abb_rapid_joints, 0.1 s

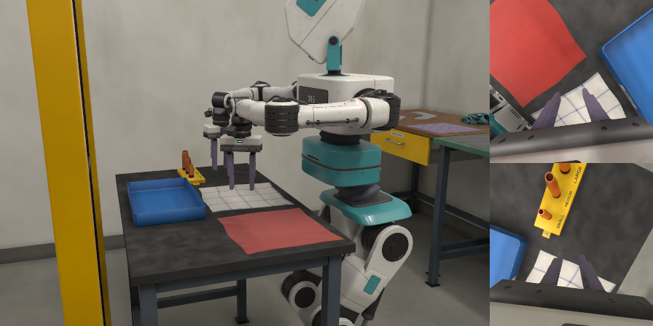R joints 75 81 -77 125 -96 91 -59, 355 -366 874, 3 -5 -100, -98 -22 -2, 39. L joints 90 7 -91 99 -90 89 -28, 372 -41 885, 0 0 -100, 87 -50 0, 55. Torso joints 321. Base. Camera 812 1323 1313, -31 -92 -24, -95 32 -1
T_ROB_R: MoveAbsJ [75.2,81.1,-76.8,124.9,-96.0,90.9,-59.0], vmax, fine, tool0;
T_ROB_R: g_MoveTo 38.8;
T_ROB_L: MoveAbsJ [90.5,6.9,-90.8,98.6,-89.8,89.4,-28.2], vmax, fine, tool0;
T_ROB_L: g_MoveTo 55.0;
Set_torso [321.3];
Set_base [0.0,0.0,0.0];

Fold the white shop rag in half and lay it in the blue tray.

T_ROB_R: MoveAbsJ [79.8,80.5,-83.0,129.4,-95.0,89.2,-47.1], vmax, fine, tool0;
T_ROB_L: MoveAbsJ [89.6,4.2,-91.5,99.3,-90.6,88.6,-16.0], vmax, fine, tool0;
Set_torso [319.7];
Set_base [0.0,-0.1,0.0];
